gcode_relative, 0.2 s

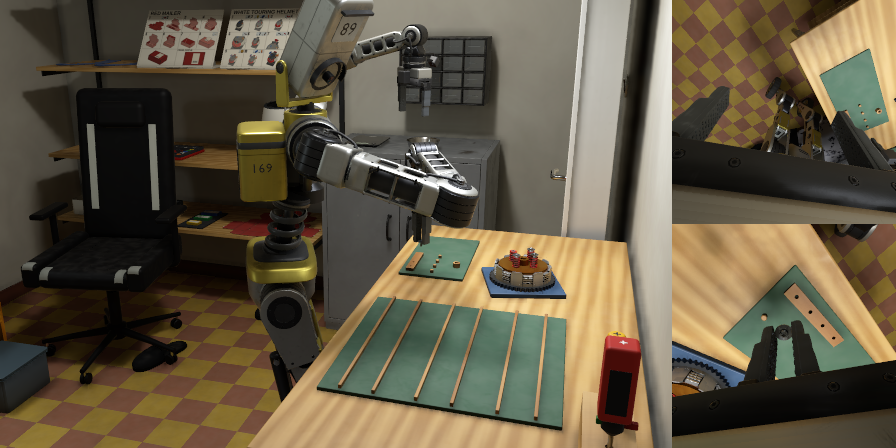R 313 -64 92, 0 1 -100, -56 83 0, 17. L 378 332 351, 0 0 -100, 35 -94 0, 110. Base. Camera -76 -1640 640, 11 95 -30, 99 -12 -1

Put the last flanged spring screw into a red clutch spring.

T1 G91 G1 X38.6 Y-16.3 Z15.3 A0.0 B0.0 C0.0 S7.1
